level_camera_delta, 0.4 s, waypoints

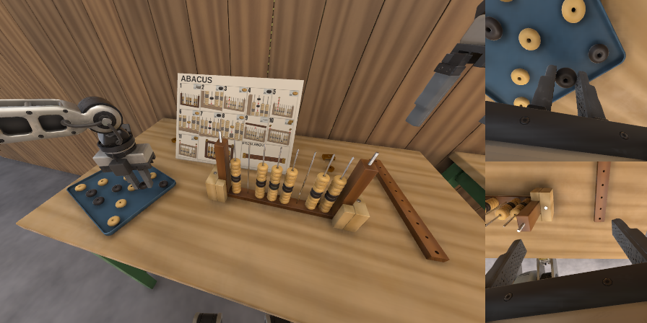R 337 114 239, 0 100 0, 100 0 -2, 110. L -286 352 309, 0 100 0, 99 0 13, 26. Base. Head 1 41. Camera 400, 0 66 76, 100 0 0

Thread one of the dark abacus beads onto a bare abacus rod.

R500500500 L566428498500486501491 B500500500 E500499
